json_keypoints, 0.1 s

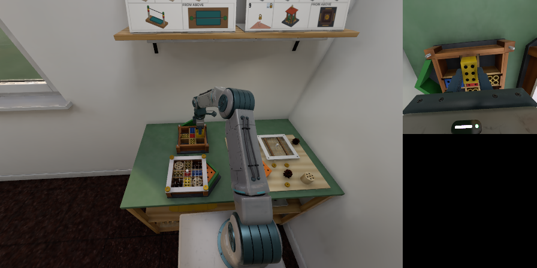R 676 105 111, 0 1 -100, -100 2 0, 32. Base. Camera 4 144 772, 69 -5 -72, -7 -100 0
{"arm": {"points": [675.7, 104.2, 230.5, 702.0, 104.4, 110.6, 649.6, 105.5, 110.5]}, "base": [0.0, 0.0, 0.000]}

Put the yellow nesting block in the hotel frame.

{"arm": {"points": [675.6, 104.4, 209.4, 697.0, 104.6, 89.4, 654.7, 105.5, 89.4]}, "base": [0.2, 0.0, 0.000]}
